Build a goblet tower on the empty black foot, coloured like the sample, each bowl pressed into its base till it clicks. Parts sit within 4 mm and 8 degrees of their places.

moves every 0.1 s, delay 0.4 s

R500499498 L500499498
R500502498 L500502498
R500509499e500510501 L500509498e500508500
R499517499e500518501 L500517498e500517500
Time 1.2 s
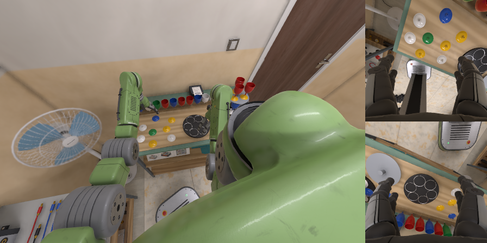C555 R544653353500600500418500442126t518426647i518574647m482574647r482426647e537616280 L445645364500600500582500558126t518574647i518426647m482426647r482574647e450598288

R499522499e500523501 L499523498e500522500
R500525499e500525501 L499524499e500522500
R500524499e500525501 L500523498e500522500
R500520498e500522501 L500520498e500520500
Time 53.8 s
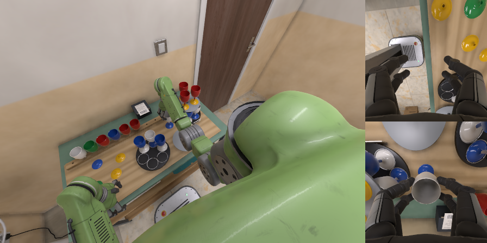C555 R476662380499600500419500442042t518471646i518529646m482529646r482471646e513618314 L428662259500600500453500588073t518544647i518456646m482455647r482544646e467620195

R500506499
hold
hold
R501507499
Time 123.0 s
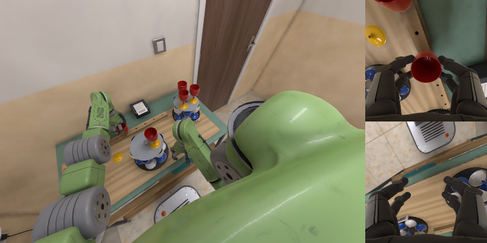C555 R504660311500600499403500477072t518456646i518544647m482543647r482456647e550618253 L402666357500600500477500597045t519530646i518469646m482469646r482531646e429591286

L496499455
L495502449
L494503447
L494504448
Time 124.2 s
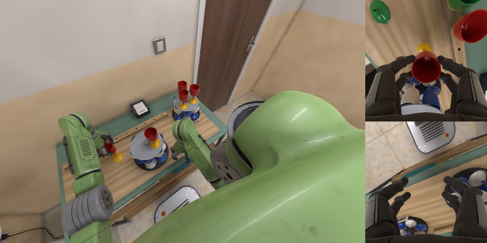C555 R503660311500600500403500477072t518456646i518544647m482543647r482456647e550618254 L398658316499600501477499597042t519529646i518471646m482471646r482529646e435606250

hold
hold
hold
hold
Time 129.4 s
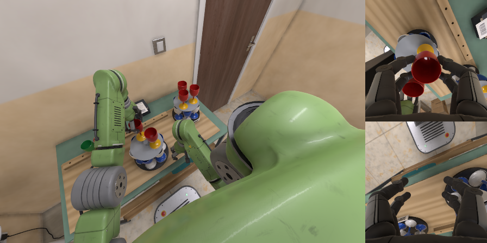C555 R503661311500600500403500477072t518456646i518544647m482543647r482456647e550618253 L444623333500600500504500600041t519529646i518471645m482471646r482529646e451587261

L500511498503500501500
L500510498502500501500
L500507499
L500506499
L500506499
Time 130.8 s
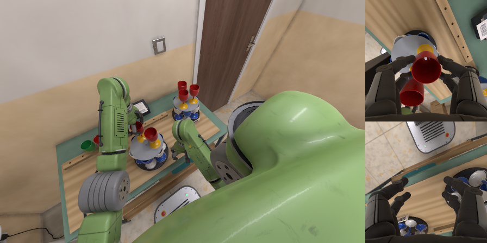C555 R503661311500600500403499477072t518456646i518544647m482543647r482456647e550619253 L444629334499600503504497600042t519529646i518471645m482471646r482530646e451593260

L500499498t500502500i500498500m500498500r500502500
L500491498499500500500t499509500i500491500m500491500r500509500
L499482499498500500500t499515500i500486501m500486500r500514500
L494474499498499500500t499512500i500489501m500488500r500511500
L487473498499497499500t500505500m500494500r500506500
L474488498500494500500i500499500m500499500
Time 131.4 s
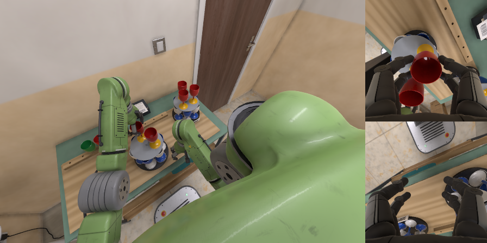C555 R503661311500600499403500477072t518456646i518544647m482543647r482456647e550619253 L444629333499600502504498600049t519532646i518467645m482467646r482533646e451591260

L462507498500492500500
L456519499500491500500
L454524500501491500500e481515503
L455525500501491500500
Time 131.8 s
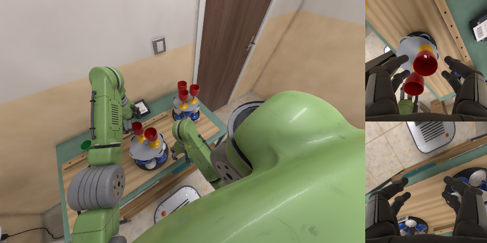C555 R503661311500600499403499477072t518456646i518544647m482543647r482456647e550619253 L439619333500600500500500600073t518545646i518456647m482455646r482544646e448583261

L456525501501490501500
L456526502500490501500
L456527502500490501500
L456526502501490501500
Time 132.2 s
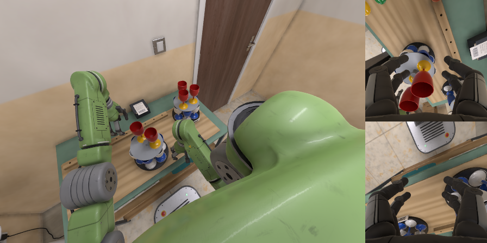C555 R503660311500600499403499477072t518456646i518544647m482543647r482456647e550618253 L421627334500600500487500599072t518544646i518456646m482456646r482544646e440589263

L456526502501491501500
L456527503501491501500
L457527503501490500500
L460524502501491501500
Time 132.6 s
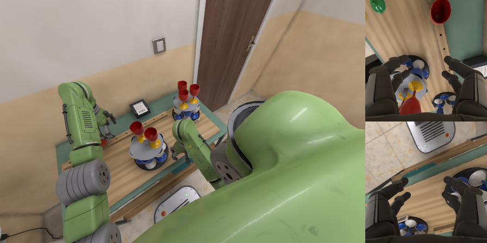C555 R503660311500600500403499477072t518456646i518544647m482543647r482456647e550618253 L403637335500600499474501597072t519544646i518456646m482456646r482544646e433593266

L464521501501492501500
L476518501501495501500
L489515500501497501500
L497511500501499501500
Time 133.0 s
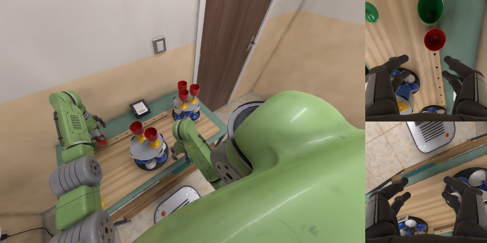C555 R504660311500600500403500477072t518456646i518544647m482543647r482456647e550618253 L382651336501600499459501591072t519544646i518456646m482456646r482544646e420596271

L500506500
L502503499
hold
hold
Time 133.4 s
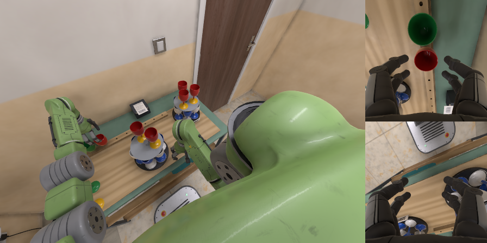C555 R504660311500600500403500477072t518456646i518544647m482543647r482456647e551618253 L373659336500600499452501588072t519544646i518456646m482456646r482544646e416597272

L500499500
hold
hold
L502506498t500497500i500503500m500503500r500497500e500497500
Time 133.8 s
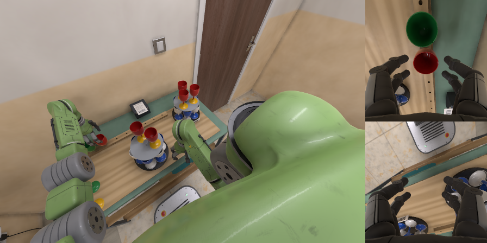C555 R504660311500600500403500477072t518456646i518544647m482543647r482456647e550618253 L373660336500600500453500588072t519544646i518456646m482456646r482544646e416597272

Re500498500 L503512498t500495500i500505500m500505500r500495500e500501500
L502515499t500495500i500505500m500505500
L501514499t500495500i500505500m500505500r500495500
L501509500t500495500i500505500m500505500r500495500
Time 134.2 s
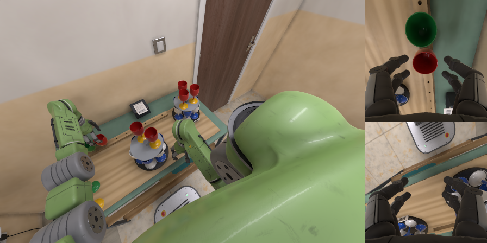C555 R504660311500600500403500477072t518456646i518544647m482543647r482456647e550618253 L373660337499600500453500588072t519544646i518456646m482456646r482544646e416597272

L501505499t500495500i500505500m500505500r500495500
L501501499t500496500i500505500m500505500r500495500
Lt500495500i500505500m500505500r500495500
Lt500496500i500505500m500505500r500495500
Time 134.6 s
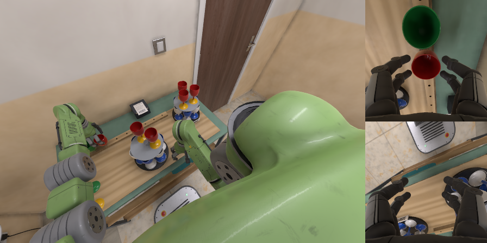C555 R504661311500600500403500477072t518456646i518544647m482543647r482456647e550618253 L373667337500600500453500588061t518538646i518461646m482461646r482539646e416599272

Lt500496500i500505500m500505500r500495500
L500498499t500499500i500501500m500501500r500499500
L500491499t500494499i500509498m500509498r500491498
L501481498t500488497i500518496m500518496r500483496
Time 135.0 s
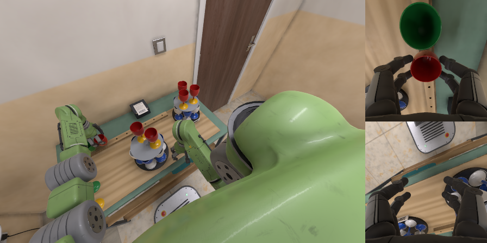C555 R504661311500600500403500477072t518456646i518544647m482543647r482456647e550618253 L373668337500600500453500588050t518533646i518467647m482466646r482534646e416600272

L503473496t500484496i500523494m500523494r500478494
L505471492i500521494m500521494
L513482480500498499500
L522496467500497499500m500519495
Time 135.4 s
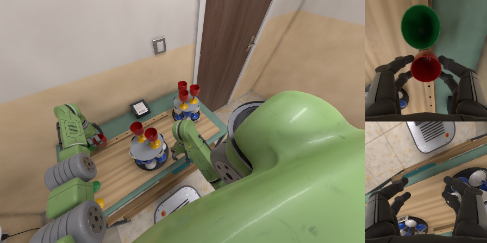C555 R504661311500600499403500477072t518456646i518544647m482543647r482456647e551618253 L373664336499600500453500588046t519531646i518469646m482469646r482531646e417599272

L528502458499497500500
L531502454499497500500i500518495
L533501452499496499500
L533501453499496499500
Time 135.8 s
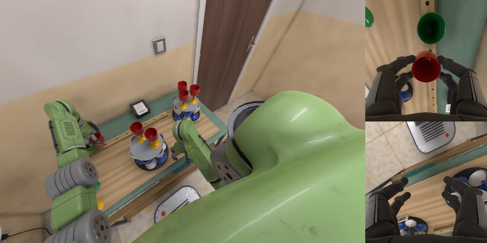C555 R504661311500600499403500477072t518456646i518544647m482543647r482456647e551618253 L379657328500600501451499587042t519529646i518471646m482471646r482529646e422603264

L531502455499497499500
L529502459499497499500
L520502471
L511502484498499499500
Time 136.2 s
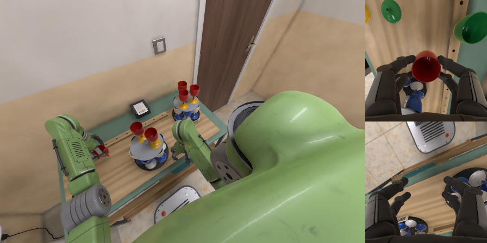C555 R503661311500600499403500477072t518456646i518544647m482543647r482456647e550618253 L392657309499600501446498584042t519529646i518471646m482471646r482529646e434612246

L505501493
hold
hold
hold
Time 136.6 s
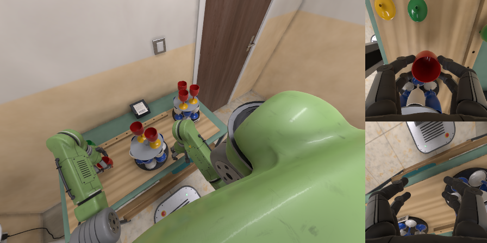C555 R503661311500600500403500477072t518456646i518544647m482543647r482456647e550618254 L401658297500600501443499582042t519529646i518471646m482471646r482529646e442615234

B500501500
B496507500
B487519500
B478531500
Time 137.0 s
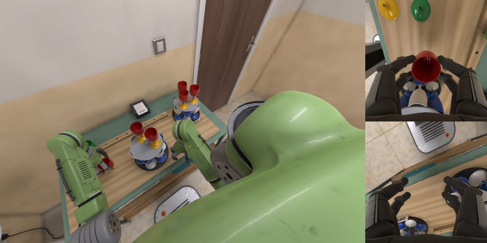C555 R503661311500600499403500477072t518456646i518544647m482543647r482456647e550618253 L401658296500600500443500583042t519529646i518471646m482471646r482529646e442615234

B472541500
B470546500
B469546500
B472541501
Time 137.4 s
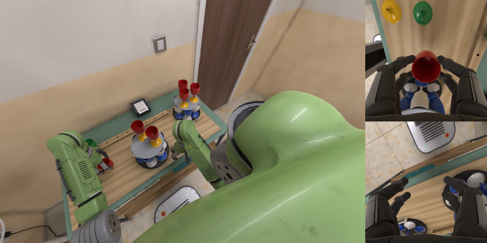C556 R503661309499600499403499477072t518456646i518544647m482543647r482456647e550618252 L401658294500600499444501583042t519529646i518471646m482471646r482529646e442615232

B477533501
L503500505 B486521500
B494509499
hold
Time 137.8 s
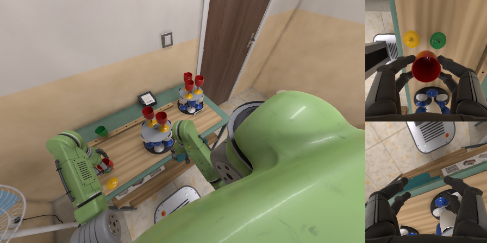C555 R504660312500600500403500477072t518456646i518544647m482543647r482456647e552618258 L402658297500600500443500582042t519529646i518471646m482471646r482529646e444615238

hold
hold
hold
hold
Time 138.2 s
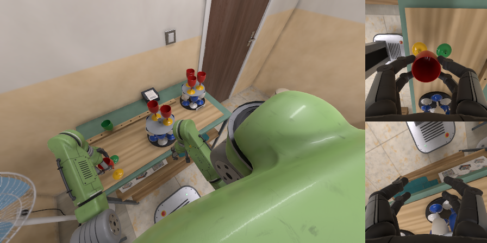C555 R504661312500600500403500477072t518456646i518544647m482543647r482456647e550618255 L402658297500600500444500583042t519529646i518471646m482471646r482529646e443615235

hold
hold
hold
hold
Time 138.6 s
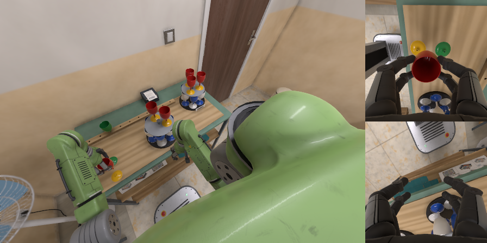C555 R503661311500600499403499477072t518456646i518544647m482543647r482456647e550618253 L401658296500600500443500582042t519529646i518471646m482471646r482529646e442615233

L502500497
L504499493
L507499487500499501500
L510500483500498500500
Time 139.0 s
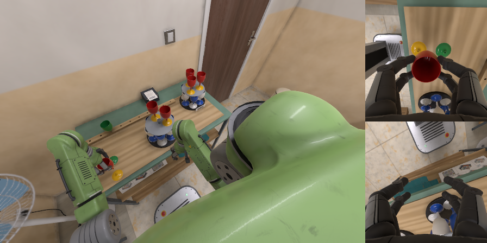C555 R503661311500600500403500477072t518456646i518544647m482543647r482456647e550618253 L401658296500600500443500582042t519529646i518471646m482471646r482529646e442615234

L508502486
L504503493
L502503497
L501503499
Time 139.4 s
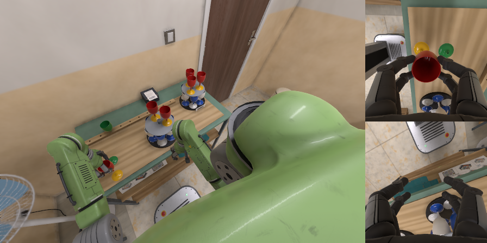C555 R503661311500600500403500477072t518456646i518544647m482543647r482456647e550618253 L403658292499600500443500582042t519529646i518471646m482471646r482529646e444615231

L500502500
hold
hold
hold
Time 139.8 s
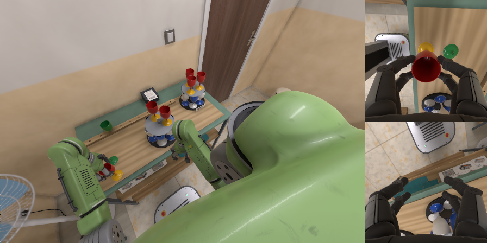C555 R503661311500600500403500477072t518456646i518544647m482543647r482456647e550618254 L405659289500600500442500581042t519529646i518471646m482471646r482529646e446616228

hold
L500502499
L500505498500500501500
L500505498
L500504499
L500505500
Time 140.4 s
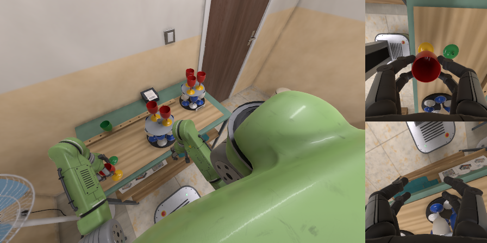C555 R503661311500600500403500477072t518456646i518544647m482543647r482456647e550618254 L405660290500600500442500582042t519529646i518471646m482471646r482529646e446617228

L501506500
L501504499
hold
hold
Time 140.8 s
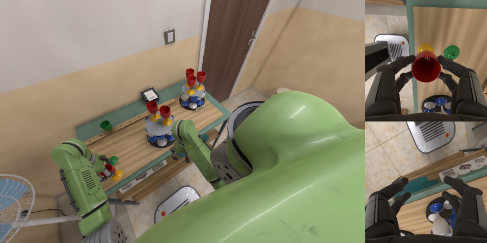C555 R503661311500600500403500477072t518456646i518544647m482543647r482456647e550618254 L405662289499600500442500581042t519529646i518471646m482471646r482529646e447618227

hold
L500506499
L500511499
L501515499
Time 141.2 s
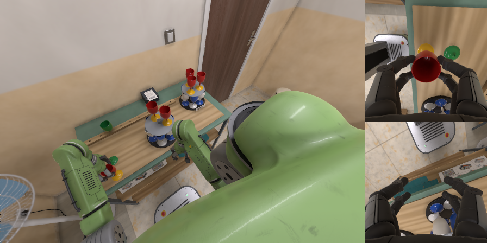C555 R503661311500600500403500477072t518456646i518544647m482543647r482456647e550618254 L405663289499600500442500582042t519529646i518471646m482471646r482529646e447619227

L501518499
L500518499
hold
hold
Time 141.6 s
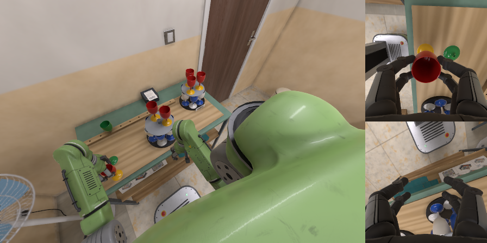C555 R503661312499600500403499477072t518456646i518544647m482543647r482456647e549619254 L404664290499600501442499581041t519528646i518471645m482471645r482529645e446620228

L500507498
L501498498
L503489502500499499500
L507479506500498500500
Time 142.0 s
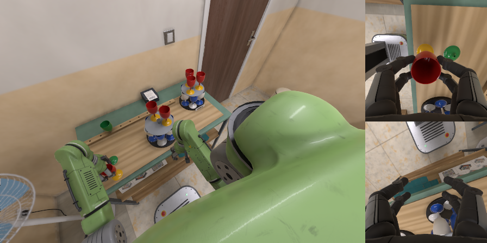C555 R503661312499600500403499477072t518456646i518544647m482543647r482456647e549619254 L404665291498600501442498582041t519528645i518471645m482470645r482528645e445620228

L515471514500496500500
L524469522500494500500
L529470528500492500500
L531473531500491500500
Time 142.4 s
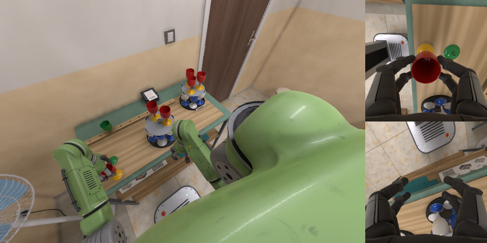C555 R504661311500600499403500477072t518456646i518544647m482543647r482456647e551618253 L406660290499600500441499581041t519528646i518471645m482471646r482528645e447617227

L531474532500491499500
L531474531500492499500
L531474531501492500500
L532475531501491500500
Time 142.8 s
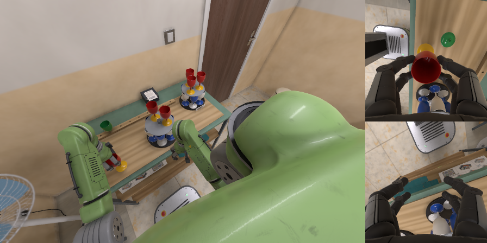C555 R503661311500600500403500477072t518456646i518544647m482543647r482456647e550618254 L417648303499600500432499574041t519528646i518471646m482471646r482528645e446610236

L532476531501491499500
L532477532501492499500
L532478533501492500500
L532480534501491500500
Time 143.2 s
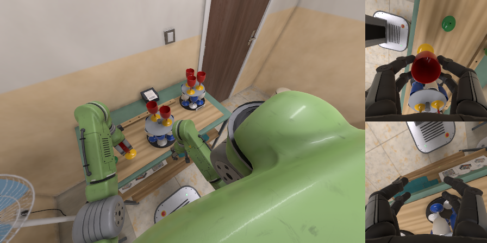C555 R503661311500600500403500477072t518456646i518544647m482543647r482456647e550618253 L431637317499600500423499564041t519528646i518471646m482471646r482528645e448602247

Re500501500 L532482535501491500500e511477532
Re500502500 L531483535501492500500e512475531
L529486533501492499500e511481531
L525490529501493499500e510489528
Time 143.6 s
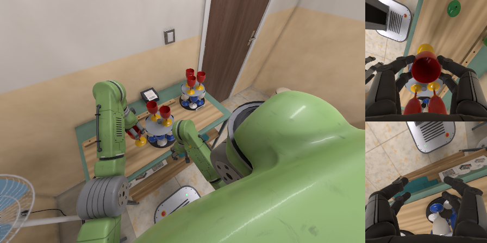C555 R503661311500600500403500477072t518456646i518544647m482543647r482456647e550618253 L445627331499600499415499553041t519528646i518471646m482471646r482528645e451592260

L516497519501496500500e507496518
L507504508502498500500e503502508
L502507501e500505501
L500505499e499504500
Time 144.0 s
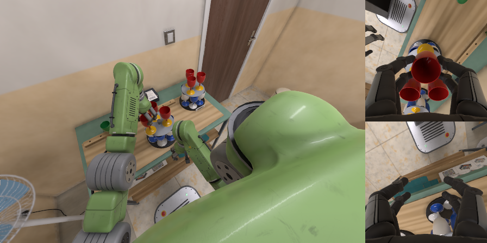C555 R503661311500600500403499477072t518456646i518544647m482543647r482456647e550619253 L458622346499600499410500543041t519528646i518471646m482471646r482528645e456583273

L499503498e499502501
Le499501501
hold
hold
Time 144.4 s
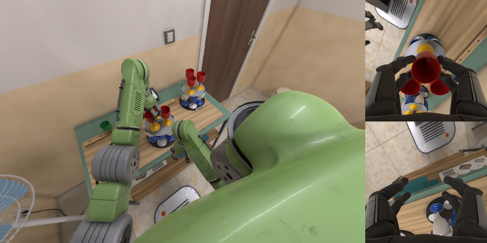C555 R503661311500600500403499477072t518456646i518544647m482543647r482456647e550619253 L460624349499600500409499541041t519528646i518471646m482471646r482528645e457584275

hold
hold
L499499497
L499499497
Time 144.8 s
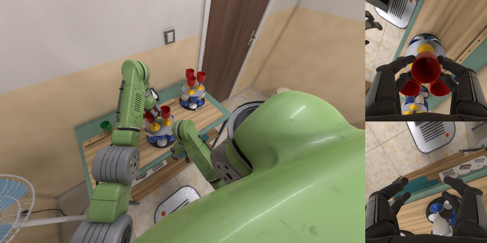C555 R503661311500600499403499477072t518456646i518544647m482543647r482456647e550619253 L460624349499600500409499541041t519528646i518471646m482471646r482528645e457584275

hold
hold
L500505497
L499511497
L499511497
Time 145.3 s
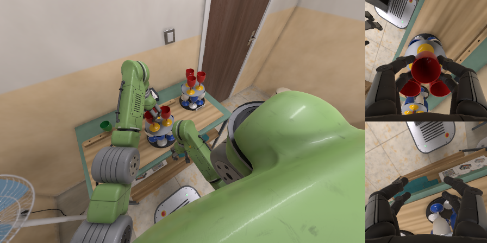C555 R503661311500600499403499477072t518456646i518544647m482543647r482456647e550619253 L460624349499600500409499541041t519528646i518471646m482471646r482528645e457584275

L500507498
L500506498
L500505498
L500503499
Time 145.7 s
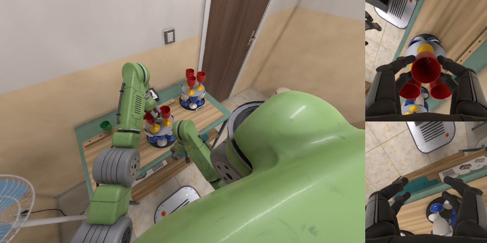C555 R503661311500600499403499477072t518456646i518544647m482543647r482456647e550619253 L460627348499600500409499541041t519528646i518471646m482471646r482528645e457586274

hold
hold
hold
L499501498t500494499i500510498m500510498r500491498
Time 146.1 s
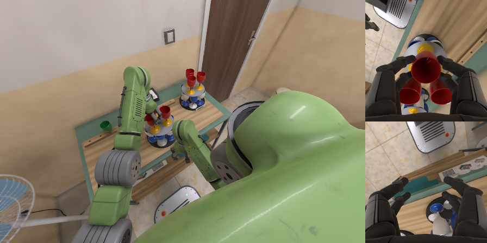C555 R503661311500600499403499477072t518456646i518544647m482543647r482456647e550619253 L460629348499600500409499541041t519528646i518471645m482470646r482528645e457589274

L499500498t500501500i500501500m500501500r500499500
Li500499500m500499500r500501500
Lt500501500i500499500m500498500r500501500
Lt500502500i500498500m500498500r500501500
L500499498t500502500i500498500m500498500r500502500
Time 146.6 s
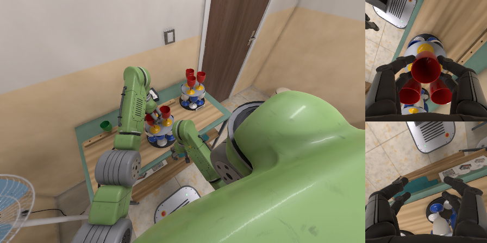C555 R503661311500600499403499477072t518456646i518544647m482543647r482456647e550619253 L460629348499600500409499541042t519529646i518471646m482470646r482529645e457589274

L500492498t499510500i500491500m500492500r500509500
L499485499499500499500t499513500i500486500m500486500r500515500
L497477499t499510501i500488501m500490501r500512501
L492473498500502500500i500494500m500495500r500506501
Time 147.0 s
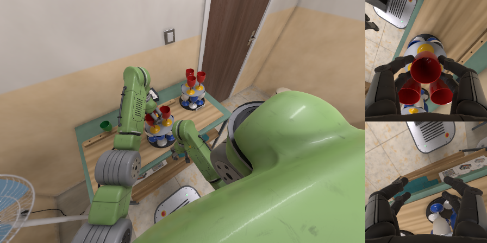C555 R503661311500600499403499477072t518456646i518544647m482543647r482456647e550619253 L460629348499600500409499541048t519532646i518467646m482467646r482532645e457588274

L480477496500506500500t500501500i500499500
L468484494500510500500i500501500
L459488491500512500500
L454488489500513500500
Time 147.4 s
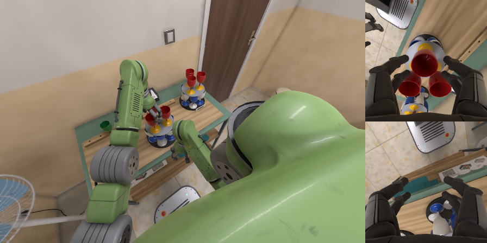C555 R503661311500600499403499477072t518456646i518544647m482543647r482456647e550619253 L458621348500600500409500542072t518544647i518455646m482456647r482544646e456581274

L453489487500514500500e480494493
L455489486500514500500e480498494
L458490487500513500500e482496495
L464491489500511501500e484495496
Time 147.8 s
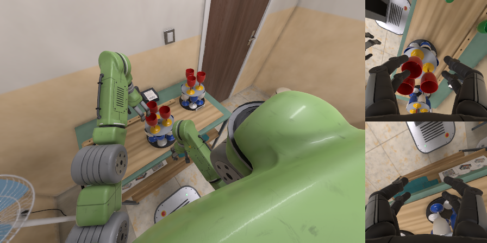C555 R503661311500600499403499477072t518456646i518544647m482543647r482456647e550619253 L442615345500600500418500557072t518544646i518456646m482456646r482544646e449575272

L475494492500508501500e489497498
L487496495e494499500
L495498497500502500500
hold
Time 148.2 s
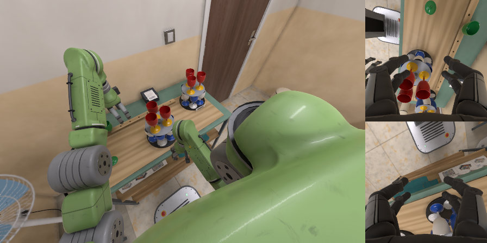C555 R503661311500600499403499477072t518456646i518544647m482543647r482456647e550619253 L425611341501600500429501571072t518544646i518456646m482456646r482544646e443574270

hold
hold
hold
L501500499
